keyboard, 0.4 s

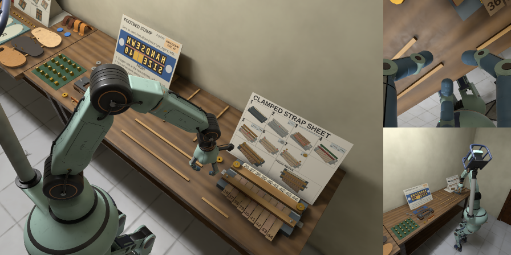R 58 1011 590, 1 100 0, -35 0 -94, 43, tips 0 -29 146, 26 15 146, -25 15 146. Base. Camera 1954, 0 79 61, 100 0 0

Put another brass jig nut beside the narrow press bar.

> a44 f2 w30 q1 x1 index -1 0 0
